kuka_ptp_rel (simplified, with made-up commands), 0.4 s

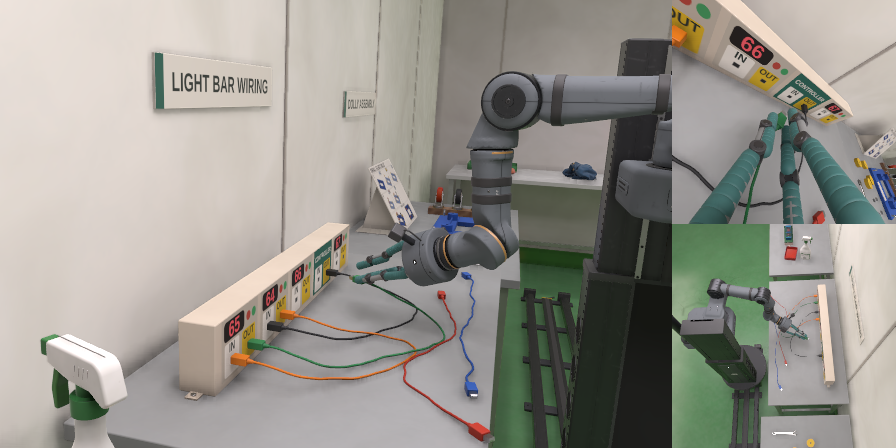R joints 6 95 84 100 39 -84 115, 34 -560 86, -41 -82 -40, -18 -36 92, 20. Torso joints 819. Base. Camera 1197 -297 442, -94 -27 -21, -28 96 4

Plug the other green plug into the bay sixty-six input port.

PTP_REL {A1 9.14, A2 -4.66, A3 1.34, A4 -0.70, A5 -19.92, A6 -0.95, A7 -1.72}
GRIP(9.7)
SET_torso({t1 -2.4})
